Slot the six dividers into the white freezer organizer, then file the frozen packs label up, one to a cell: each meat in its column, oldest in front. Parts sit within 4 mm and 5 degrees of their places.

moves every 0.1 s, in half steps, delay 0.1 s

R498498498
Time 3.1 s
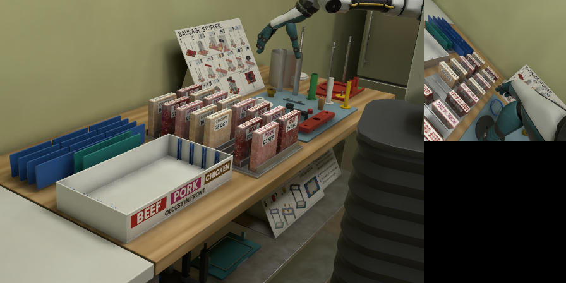C523 R555596642500600500407500537096t515488623i521606624m504606625r487607622l472604602e658553627

hold
Ri501500500r500489501l500498501
R497496496i502500500m501500500r500458494l502476507
Ri502500500m502500500r502437467l506446496
Rm502500500r503449447l507439468
Rr502477457l505461455
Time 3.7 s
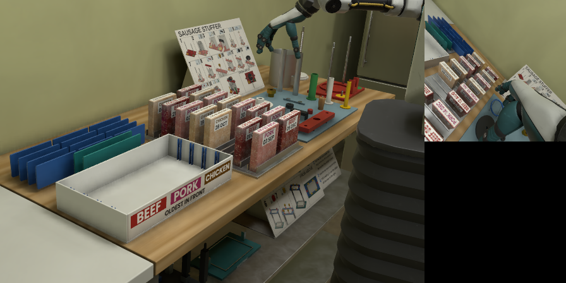C523 R555596642500600500407500537096t515488623i523605624m505606625r488563614l474577609e658553627

Rl501489465
Rr500500496l500500486
Rr500500498l500502495
Rr500500498l500501497 B501501503
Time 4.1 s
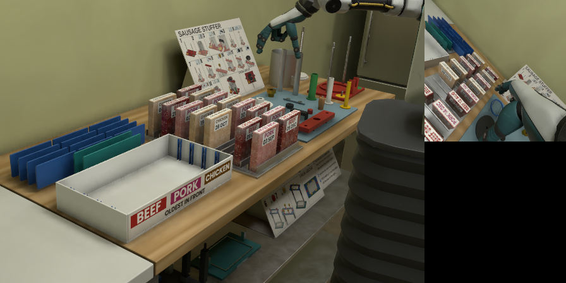C523 R555596642500600500407500537096t515488623i523606624m506606625r490540571l478538563e658553627

Rr500500498 B503502511
Rr500500498 B506504522
Rr500500498l501500499 B509507534
B511510544
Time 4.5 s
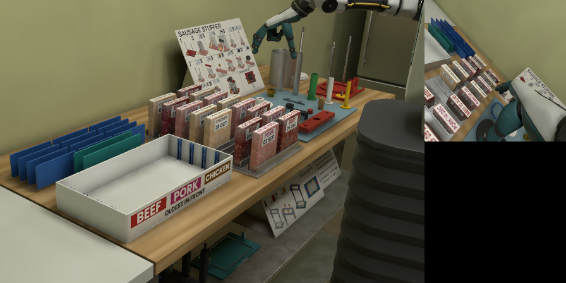C523 R547596638500600500405500532096t515488623i523606624m506606625r490540568l478539561e648553628

B514512553
Rr500501499 B516513561
B517515569
B518516574
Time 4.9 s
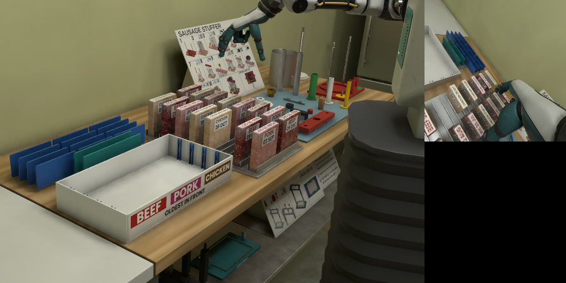C523 R517596621500600500401500516096t515488623i523606624m506606625r490540567l479539560e617553628

B520517577
B520517579
B520517578
B520517578
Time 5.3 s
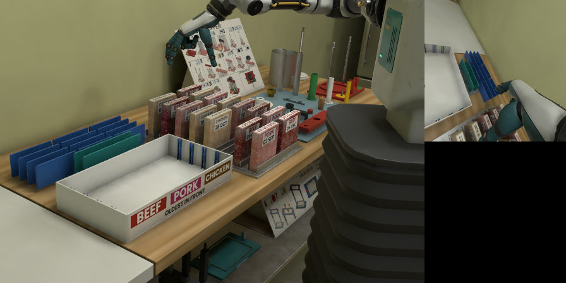C523 R483596590500600500400500493096t515488623i523606624m506606625r490540566l479539560e578553620

B518517574
B517516570
B516514563
B514511555
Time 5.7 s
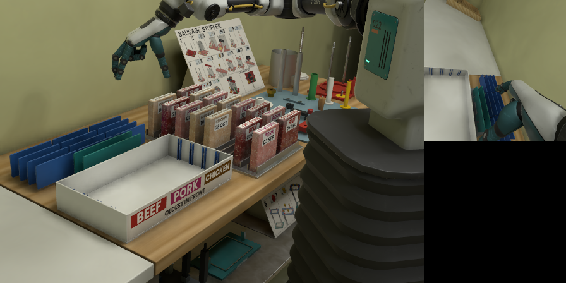C523 R460597558500600500404500474096t515488623i523606624m506606625r490540566l479539560e552553608

B512509546
B510508537
B507506526
B503503514
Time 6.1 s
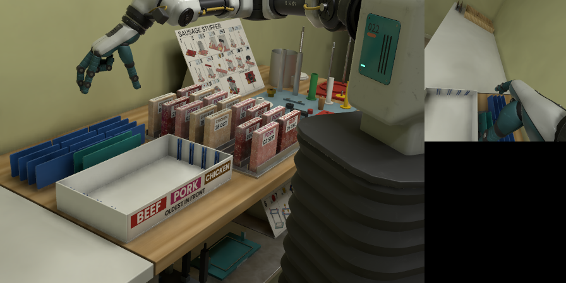C523 R447597533500600500408500460096t515488623i523606624m506606625r490540566l479539560e531553595

hold
R504496501
hold
hold
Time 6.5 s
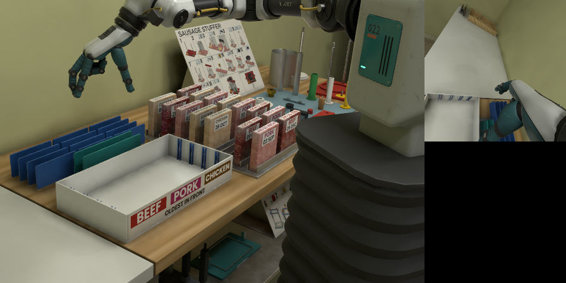C523 R446596528500600500409500458096t515488623i523606624m506606625r490540566l479539560e528553593

hold
hold
R497498496
R494498503500504502500
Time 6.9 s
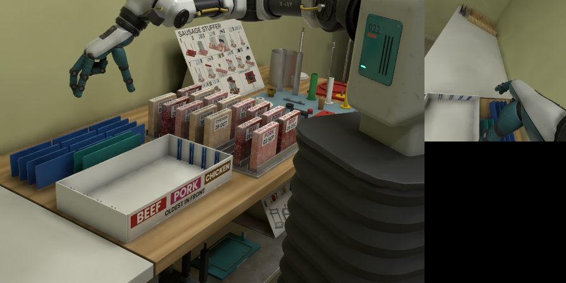C523 R446596528500600500409500458096t515488623i523606624m506606625r490540566l479539560e528553593

R484498515501510504500e499522496
R472498527501520506500e503540491
R463500538499528508500e498552490
R459504547499534508500
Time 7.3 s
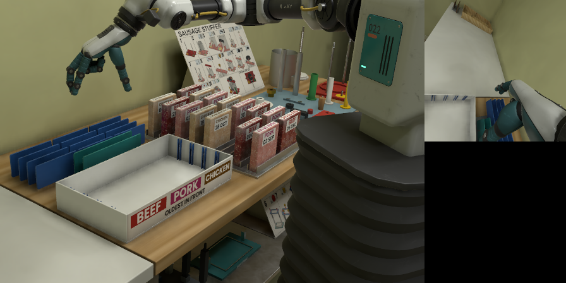C523 R442596532498600500406498465096t515488623i523606624m506606625r490540566l479539560e529557592

R456508555502542510500
R458514559502548510500
R464522558499552508500
R472528555499552504500
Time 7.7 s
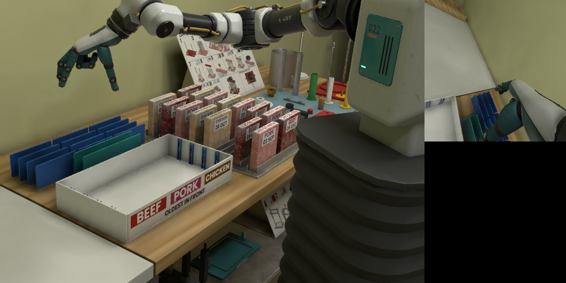C523 R432599545491600501400491498096t515488623i523606624m506606625r490540566l479539560e528576585

R481534547498552502500
R490538540500552502500
R496536529500548500500
R503532518500542498500
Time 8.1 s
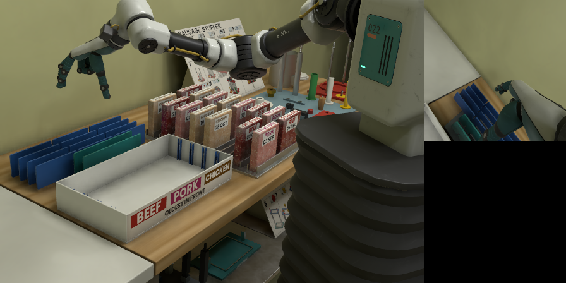C523 R428607555490599503407490535096t515488623i523606624m506606625r490540566l479539560e526591573

R505528509502534498500
R507520503502526500500
R506512499500516500500
hold
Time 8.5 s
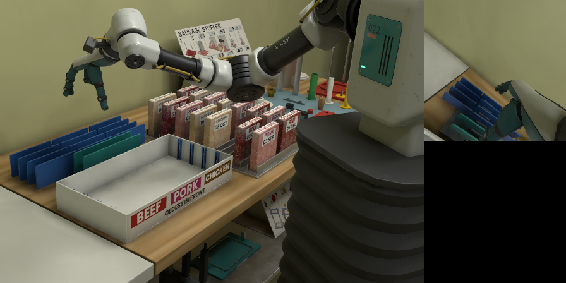C523 R429613557492600505417491555096t515488623i523606624m506606625r490540566l479539560e525598565

hold
hold
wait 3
R504496497
R503494495
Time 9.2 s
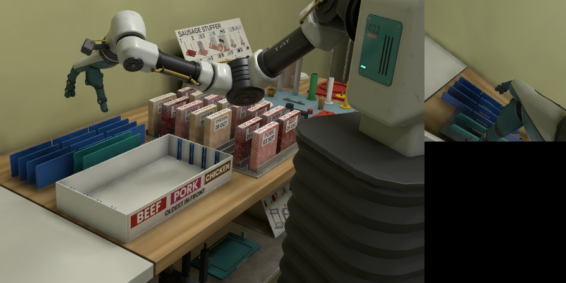C523 R429613557493600505418491556096t515488623i523606624m506606625r490540566l479539560e525598565

hold
hold
hold
R497504509t500510501i500486501m500489500
